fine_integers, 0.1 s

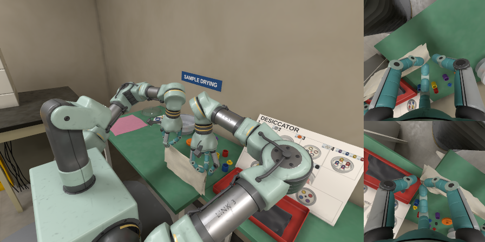R 399 -68 179, 0 -14 -99, -1 99 -14, 12, tips 0 -26 147, 10 3 142, -6 1 143. L 396 143 179, 0 14 -99, 0 99 14, 12, tips 0 27 147, 11 -4 142, -5 0 141. Base. Camera -1 -391 616, 59 68 -44, 76 -65 3
39866,-6790,17855,196,-31319,2258,1241,0,-2631,14661,983,266,14232,-611,52,14265,39634,14301,17897,-43,31326,2269,1249,0,2683,14652,1080,-355,14248,-452,-41,14105,0,0,0

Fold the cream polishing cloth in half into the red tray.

39866,-6835,17854,196,-31320,2254,0,0,-2641,14660,344,210,13928,70,-53,13905,39635,14262,17905,-42,31327,2272,0,0,2693,14650,400,-274,13955,214,140,13734,-1,-850,0
